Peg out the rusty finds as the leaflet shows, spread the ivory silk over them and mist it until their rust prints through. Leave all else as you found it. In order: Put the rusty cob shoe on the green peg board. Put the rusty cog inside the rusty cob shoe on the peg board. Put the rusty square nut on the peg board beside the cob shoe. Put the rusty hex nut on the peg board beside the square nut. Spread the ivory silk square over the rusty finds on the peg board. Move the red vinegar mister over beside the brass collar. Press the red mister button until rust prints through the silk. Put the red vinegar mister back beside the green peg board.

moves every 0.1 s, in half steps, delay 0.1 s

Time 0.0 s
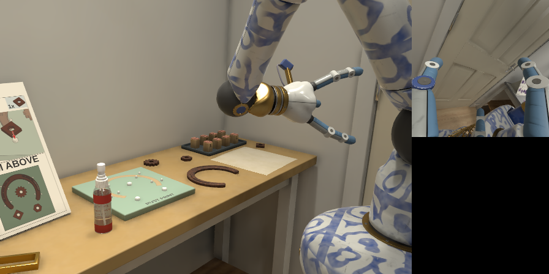C515 R575538460593510535536486408142t500418647i571541647m429541647e543467397

hold
B503498500
B511492500
B521484500
B529478500
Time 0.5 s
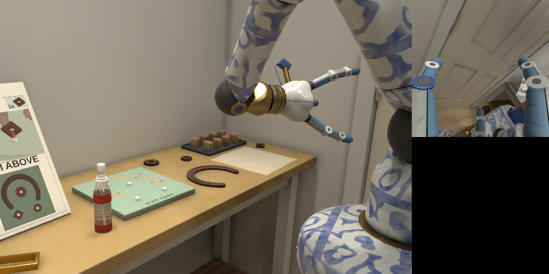C515 R572538465593510535536486408142t500418647i571541647m429541647e541467402

B535474500
B538472500
B537472500
B533475499
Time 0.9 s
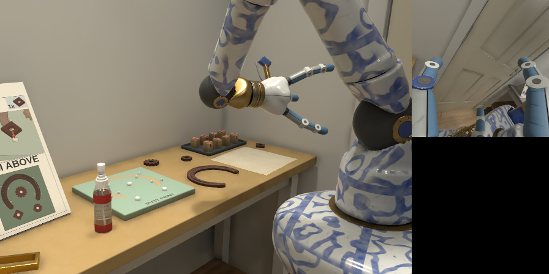C515 R564538483593510535536486408142t500418647i571541647m429541647e532467421

B526480500
B517487500
B507495500
hold
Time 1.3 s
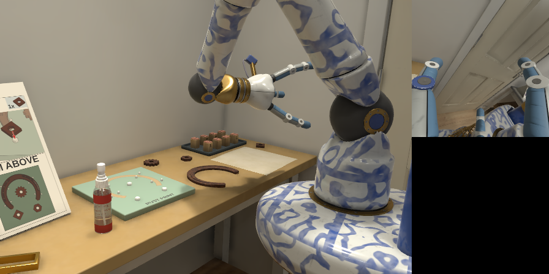C515 R560538493593510535536486408142t500418647i571541647m429541647e528467430

hold
hold
hold
hold
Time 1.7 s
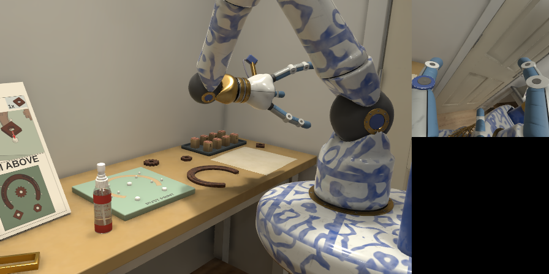C515 R560538492593510535536486408142t500418647i571541647m429541647e528467430

hold
Rt500495498i504503498m496503498
Rt500486492i513507493m487507493
Rt500478485i520511486m480511486
Rt500478483i520511484m480511484
hold
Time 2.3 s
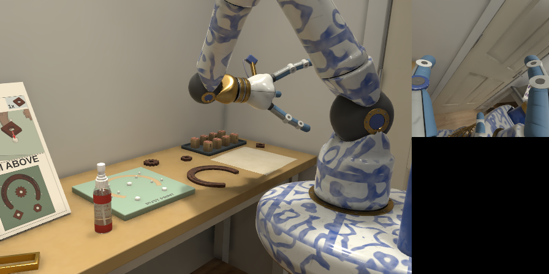C515 R560538492593510535536486408142t500400636i585549638m415549638e528467430

Rt500494494
Ri503502497m497502497
hold
Rt500503502i497498502m503498502
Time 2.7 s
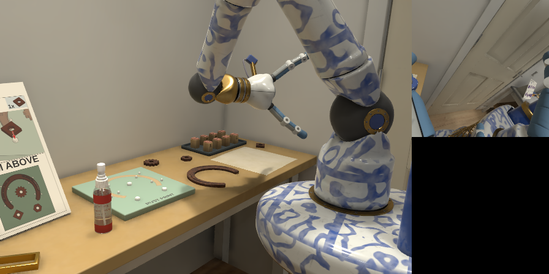C515 R560538492593510535536486408142t500391627i595555629m405555629e528467430

R500504500504500505500t500509507i491495506m509495506
R497510500506502512500t500512510i488494509m512494509
R496518502504502521500t500512510i489494509m511494509
R494526501503502528500t500505504i497498503m503498503
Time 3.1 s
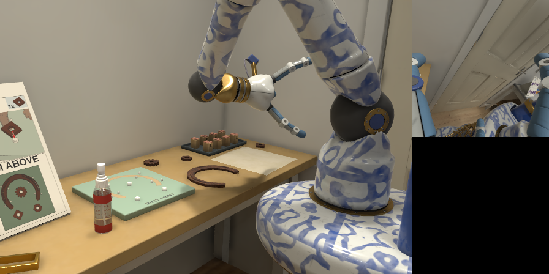C515 R559541492592517534536492407142t500403637i584549637m416549637e530466430

R493532502505504532500t500507504i490494505m509494505
R493536502504504534500t500502501i496498502m504498502
R490536503503506535500t500502501i495497503m506497503
R490536503502506537500t500510504i484491507m516491507
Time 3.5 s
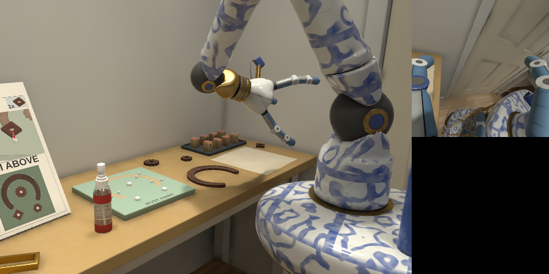C515 R557549493587539532533504406142t500407640i578545641m422545641e536463432

R490536503502506537500t500520507i470483509m530483509
R490536503503508535500t500498500i505503498m495503498
R489534504501510534500t500496500i511506497m489506497
R488534503500510536500t500490497i518510493m482510493
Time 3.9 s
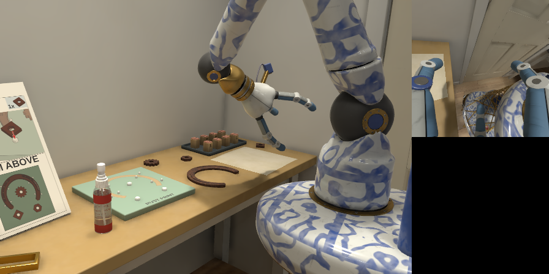C515 R555558493575560528525513404142t500413643i571541645m429541645e542460434

R488534503500510536500t500496498
R488534503499510534500
R485534503499512534500
R484532505499512534500
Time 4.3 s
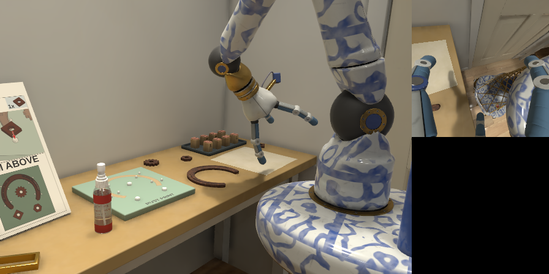C515 R551566494559578521512518402142t500409641i578545642m422545642e548458437

R481530505497512533500
R478530506497514533500
R474526508497514533500
R472522506495514532500
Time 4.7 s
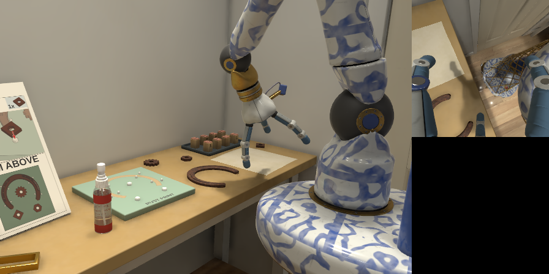C515 R545573495540591514497517401142t500409641i578545641m422545641e551457439

R469520507494514533500
R465516509494514533500
R465508509496514535500
R464504507499516534500
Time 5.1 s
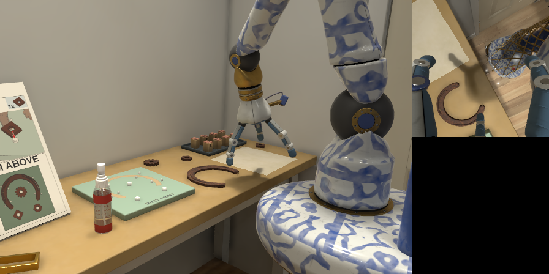C515 R537577496517598507483510402142t500409641i578545641m422545641e553457442

R465500506501516534500
R464496507503514532500
R464492507504514524500
R464492505506516518500
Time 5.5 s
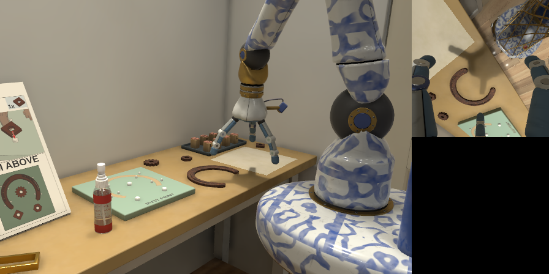C515 R529576498496600509470507405142t500409641i578545641m422545641e558456443

R461492505509516515500
R462492506509514512500
R461494505509514512500
R461496505507516513500
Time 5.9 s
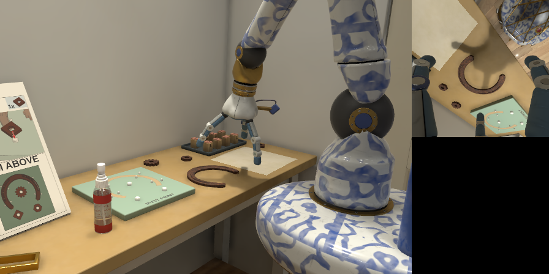C515 R520575499488598516458510410142t500409641i578545641m422545641e558455441

R462500506508516516500
R462506506508514516500
R464514505506514515500
R466518504503516512500
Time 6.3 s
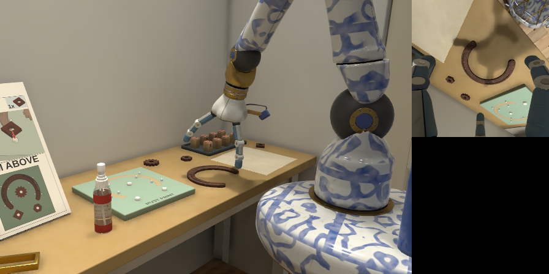C515 R511576501479595523446509416142t500409641i578545641m422545641e555456442

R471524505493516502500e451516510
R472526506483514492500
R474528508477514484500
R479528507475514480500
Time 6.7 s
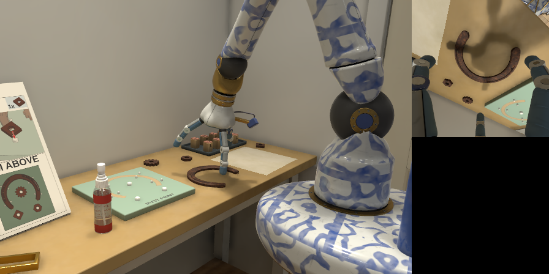C515 R505582502486598515437503423142t500409641i578545641m422545641e542461445

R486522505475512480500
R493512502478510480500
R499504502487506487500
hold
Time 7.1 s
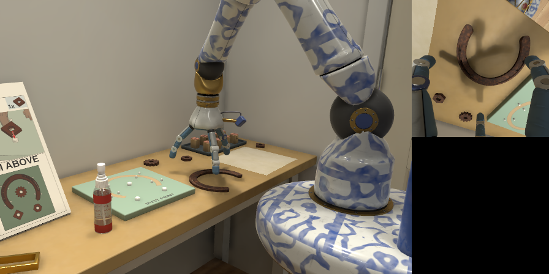C515 R503585502500600500431500427142t500409641i578545641m422545641e531468449

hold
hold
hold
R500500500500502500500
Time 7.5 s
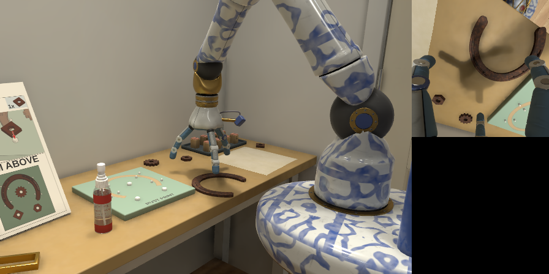C515 R503585502500600500431500427142t500409641i578545641m422545641e531468449

R500500500500510500500
R502500497500518500500
R505498494500528500500
R506498489500534500500
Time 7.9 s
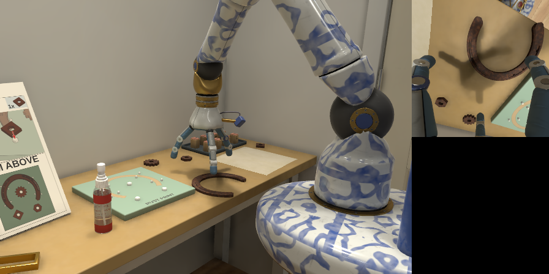C515 R504585502500600500422500437142t500409641i578545641m422545641e530468448

R507498488500536500500
R510498487500536500500e496498482
R510498487500536500500
R508500486500536500500
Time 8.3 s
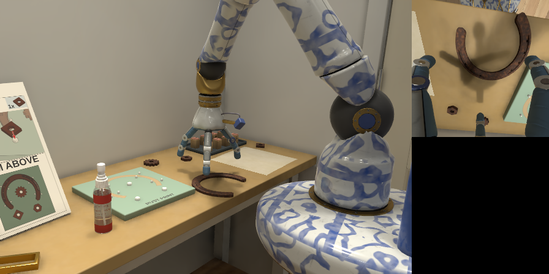C515 R506585499500600500408500461142t500409641i578545641m422545641e530467444

R509498489500538500500
R509498489500538500500
R510500487500536500500
R508500486500536500500
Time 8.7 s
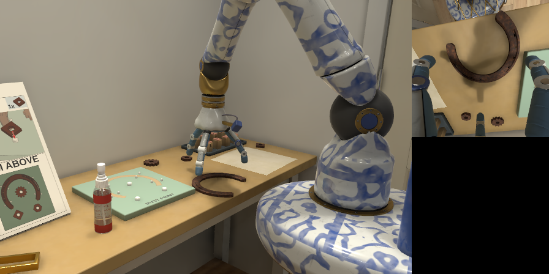C515 R508585496500600500401500490142t500409641i578545641m422545641e530466441

R508500486500536500500
R509500489500536500500
R510500487500536500500e495502484
R510500487500536500500
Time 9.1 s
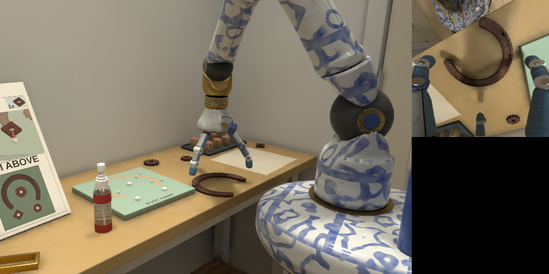C515 R510585493500600500402500518142t500409641i578545641m422545641e530466438

R510500487500536500500
R509502489498536499500
R509502489498536499500
R508502486500536500500
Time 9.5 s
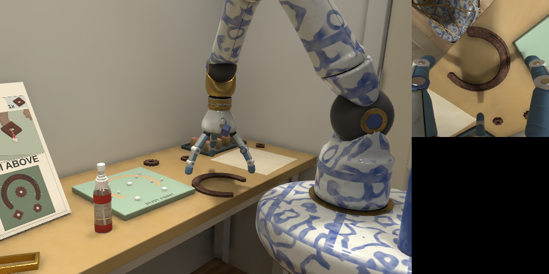C515 R512585491500600500411500545142t500409641i578545641m422545641e530466435

R507502488500536500500
R507504491500534500500
R505504494500530500500e490506487
R504502495500524500500
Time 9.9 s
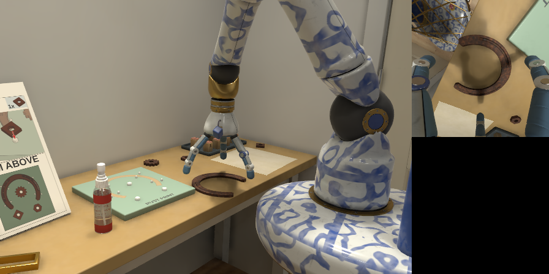C515 R513586488500600500425500566142t500409641i578545641m422545641e529467432

hold
hold
R500500500500500500500
hold
R500500500500502500500
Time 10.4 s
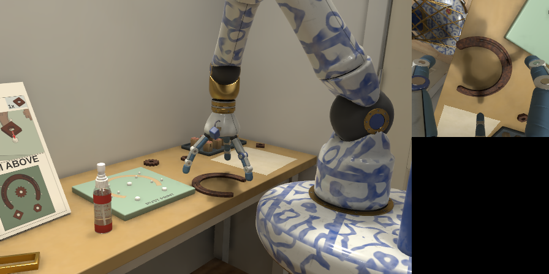C515 R513586488500600500429500571142t500409641i578545641m422545641e528467432

R500498500500508500500
R500496500500516500500
R501496498500524500500
R502496497500530500500
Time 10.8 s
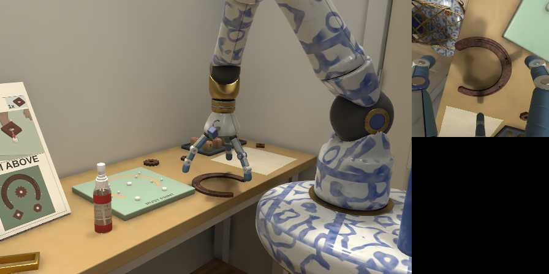C515 R513586488500600500436500577142t500409641i578545641m422545641e528467430

R501496496500532500500
R501496496500530500500
R502496494500530500500
R502498494500532500500
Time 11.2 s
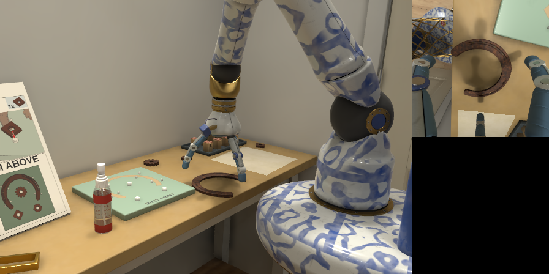C515 R514585487500600500456500590142t500409641i578545641m422545641e527468428

R502502497500532500500e487512485
R502506497500530500500
R501504498500526500500
R501502498500520500500
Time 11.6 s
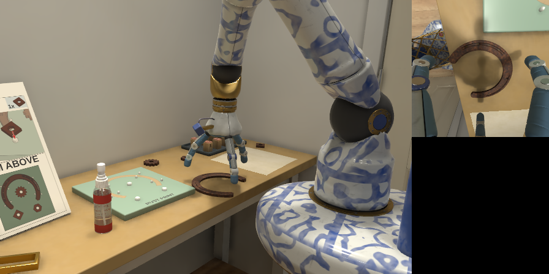C515 R514586486500600500478500598142t500409641i578545641m422545641e525470425

R500500500500510500500
R500500500
R500500500500500500500
hold
R500502500
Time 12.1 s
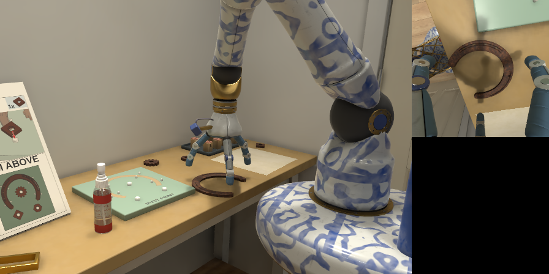C515 R514586486500600500485500599142t500409641i578545641m422545641e524470425

R500516500
R500530500
R500536500
R500536500
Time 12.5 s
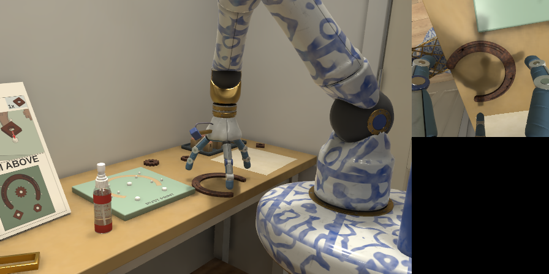C515 R514590486500600500485500599142t500409641i578545641m422545641e521473427

R500532500
R500526500
R500514500
R500508500
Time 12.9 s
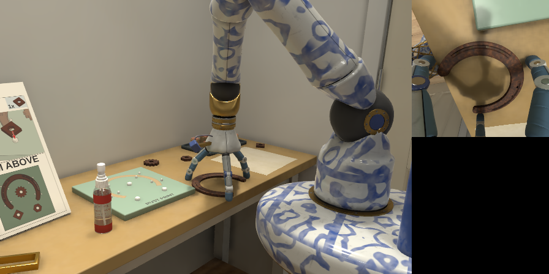C515 R514596486500600501485499599142t500408641i579545641m421545641e519474430

Rt500501501
hold
Rt500502502i498499502m501499502
R500504500t500505503i497498502m503499502
R500502500t500508504i493496504m507496504
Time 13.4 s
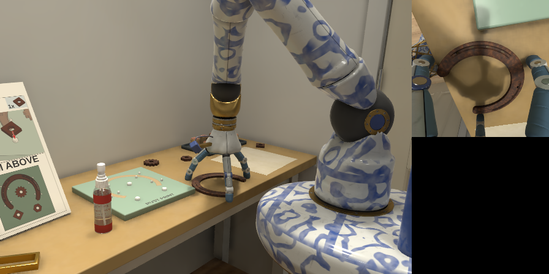C515 R514596486500600501485499599142t500408641i579546641m421546641e519474430

Rm507496503
Rt500508503i492495504m508495503
hold
Rm507496504
hold
Rt500508503i491495504m507496504
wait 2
Rt500510504i488493505m512493505
Rt500511505i487493506m513492506
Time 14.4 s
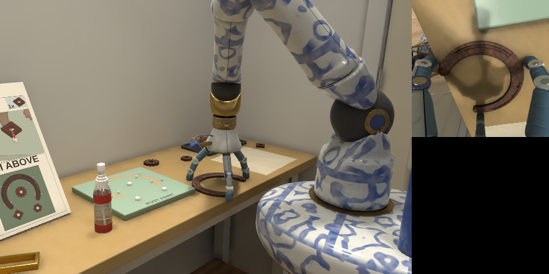C515 R514596486500600500485499599142t500412642i576544642m424544643e519474430

R497506500t500512505i486492506m514492506
R497506500t500512505i486492506m514492506
R500506500t500515506i483490507m517490507
R500506500t500517506i481489507m519489507
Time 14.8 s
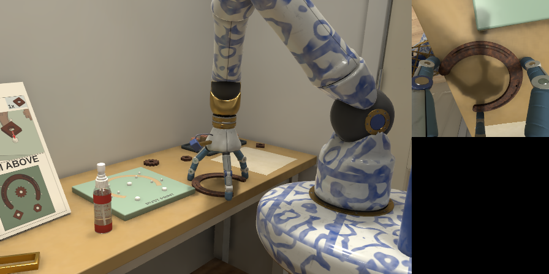C515 R514595486500600500485500599142t500416645i573542644m427542645e519474430

R500506500
R500504500
R500502500
R499498502
R499494502
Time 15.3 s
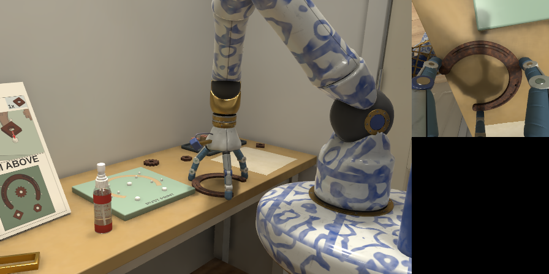C515 R514595486500600500485500599142t500418646i571541646m429541646e520474429

R500488500t500516504i482490506m518490506
R500478500e507492485
R500472500
R500482500t500514504m519488506
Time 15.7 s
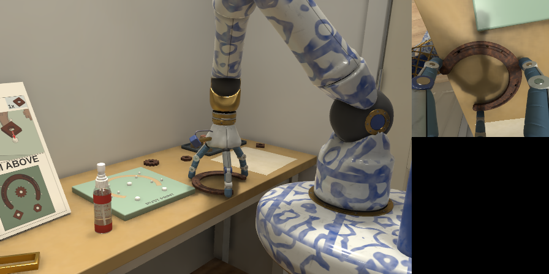C515 R514591486500600500485500599142t500419647i571542646m428542646e521472427

R500490500
hold
hold
R494496498503502502500
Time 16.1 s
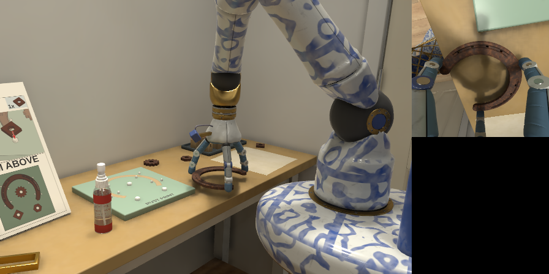C515 R514590486500600500485500599142t500419646i571541646m428541646e522472427

R484494495505506506500
R469488491507508511500
R457484490509508515500
R449484488512508520500
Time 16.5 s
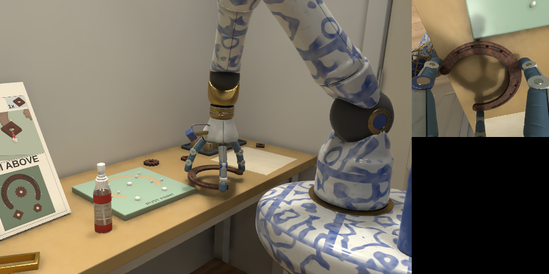C515 R509588485495600504490495599142t500418646i571541646m428541646e525470423

R443484486514508524500
R441484484515508529500
R442484483514508531500e543472506
R444484484509508527500m520489506e529482508
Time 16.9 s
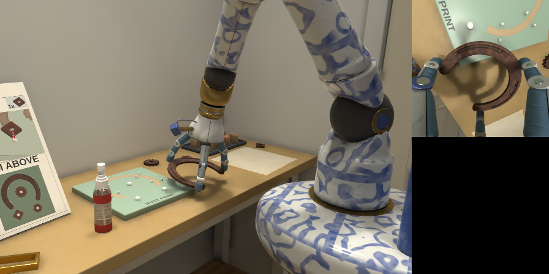C515 R495585482477596515498484599142t500418646i571541646m428541646e533465421

R441486484504506521500e513492505
R440486486499506514500e498504496
R440488486494506511500
R440490486494506508500
